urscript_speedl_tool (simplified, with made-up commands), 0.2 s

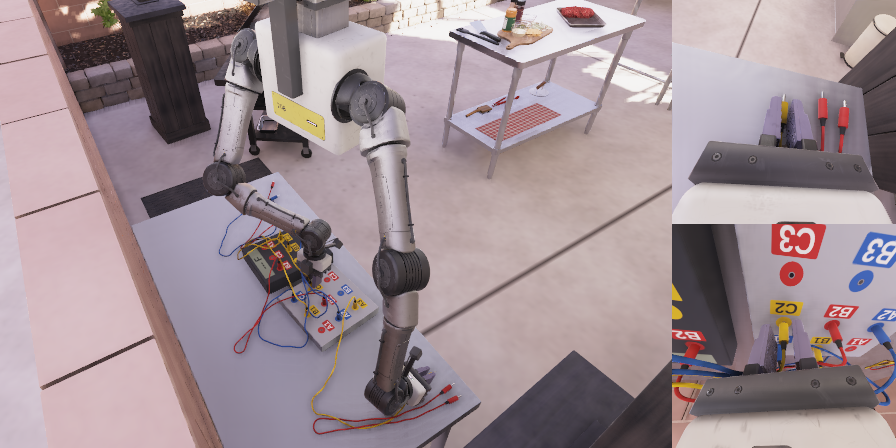R -92 1094 913, -10 98 -15, 82 0 -57, 22. L 223 1141 612, 72 45 52, 58 0 -81, 11. Base. Camera 1163, -1 68 73, 100 2 0

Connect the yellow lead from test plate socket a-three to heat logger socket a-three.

right: speedl(in_tool([-0.014, 0.000, -0.022, 0.02, 0.39, 0.00]), a=5)
right: rq_move(195)
left: speedl(in_tool([0.000, 0.000, 0.000, 0.00, 0.00, 0.00]), a=5)
left: rq_move(255)
set_base([0.000, 0.000, 0.00])
